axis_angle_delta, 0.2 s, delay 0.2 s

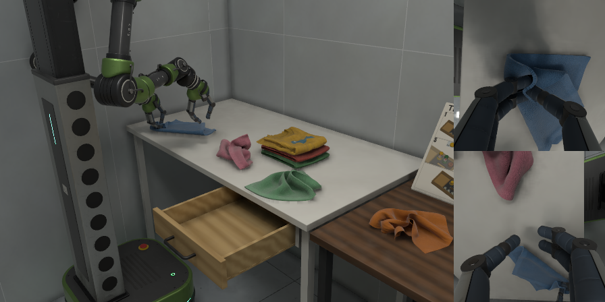R 365 -127 912, 16 7 -98, -97 19 -15, 25, tips 0 -22 146, 12 20 146, -12 20 146. L 335 181 814, 34 6 -94, 92 18 35, 0, tips 0 4 141, 12 -6 144, -12 -6 144. Base. Camera -584 -1572 1479, 55 74 -38, 79 -61 -5

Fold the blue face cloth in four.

right position: 0.0 0.0 -0.1; rotation: -0.83 0.50 0.24 0.1; gripper: 2.6; thumb: 0.0 0.0 0.0; index: 0.0 0.0 0.0; middle: 0.0 0.0 0.0
left position: -0.2 0.0 -0.4; rotation: 0.83 0.44 0.33 0.1; thumb: 0.0 -1.3 -0.7; index: 0.0 1.2 -0.6; middle: 0.0 1.3 -0.6
base: 0.0 0.0 0.0
